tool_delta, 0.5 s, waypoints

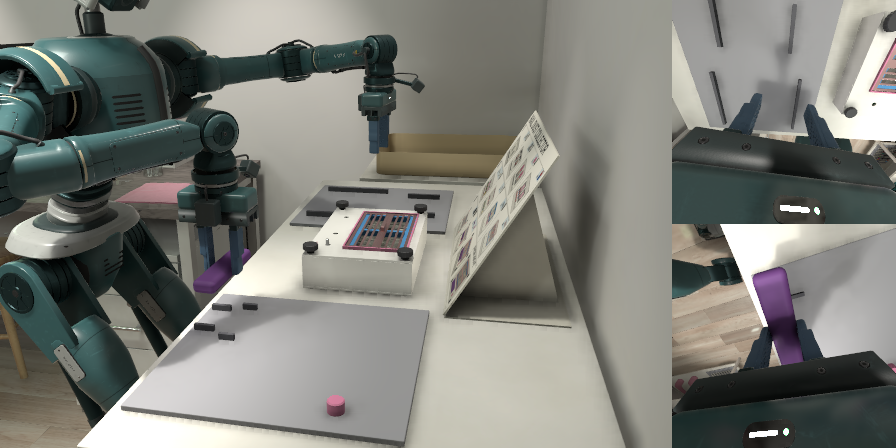R -181 369 908, 0 100 1, 97 0 -26, 35. L 92 290 1414, 0 100 1, -36 1 -93, 60. Base. Camera 462, -1 32 95, 100 2 0

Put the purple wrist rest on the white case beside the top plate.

R667601449500500528465 L500500500500500500500 B500500500
